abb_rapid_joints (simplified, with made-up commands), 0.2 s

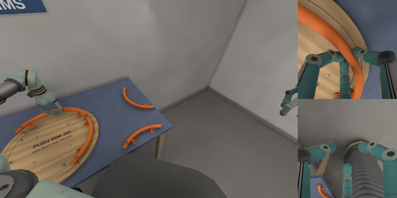R joints 119 56 -115 79 -112 113 -19, 521 -437 237, 0 -1 -100, -100 -3 0, 46, tips 0 -32 147, 27 16 147, -27 16 147. L joints 61 80 -66 67 -123 99 -10, 395 670 52, 3 1 -100, 83 56 3, 11, tips 0 19 145, 6 -10 141, -5 -10 141. Torso joints 309. Base. Camera 105 22 569, 70 18 -69, 25 -97 0
T_ROB_R: MoveAbsJ [118.9,55.7,-114.8,78.6,-112.0,113.3,-19.0], v10, fine, tool0;
T_ROB_R: g_MoveTo 46.4;
T_ROB_R: Set_thumb [0.0,-31.5,146.8];
T_ROB_R: Set_index [26.8,15.6,146.7];
T_ROB_R: Set_middle [-26.8,15.6,146.7];
T_ROB_L: MoveAbsJ [61.3,80.2,-66.4,67.2,-122.9,98.6,-9.6], v10, fine, tool0;
T_ROB_L: g_MoveTo 11.5;
T_ROB_L: Set_thumb [0.0,18.7,145.0];
T_ROB_L: Set_index [5.9,-9.8,141.5];
T_ROB_L: Set_middle [-5.0,-9.9,141.4];
Set_torso [309.4];
Set_base [0.0,0.0,0.0];

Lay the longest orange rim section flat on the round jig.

T_ROB_R: g_MoveTo 46.7;
T_ROB_R: Set_thumb [0.0,-30.7,146.2];
T_ROB_R: Set_index [27.1,15.8,146.9];
T_ROB_R: Set_middle [-27.0,15.8,146.9];
T_ROB_L: MoveAbsJ [60.3,80.7,-66.2,68.4,-122.2,96.5,-8.0], v30, fine, tool0;
T_ROB_L: g_MoveTo 12.7;
T_ROB_L: Set_thumb [0.0,-8.8,129.0];
T_ROB_L: Set_index [-15.1,8.2,121.5];
T_ROB_L: Set_middle [15.7,9.0,121.7];
